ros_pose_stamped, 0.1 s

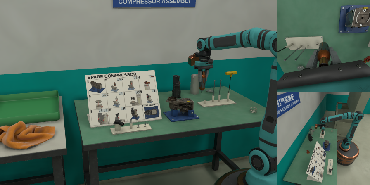R 595 19 930, 0 0 -100, -2 100 0, 37. Camera -814 1163 1444, 85 -42 -32, -44 -90 0
pose: {position: {x: 0.5948, y: 0.0188, z: 0.9297}, orientation: {x: 0.008, y: -1.000, z: 0.001, w: 0.001}}
gripper: {position: 0.0372}

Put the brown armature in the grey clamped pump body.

pose: {position: {x: 0.5676, y: 0.0823, z: 0.9647}, orientation: {x: 0.018, y: -1.000, z: -0.004, w: 0.002}}
gripper: {position: 0.0272}
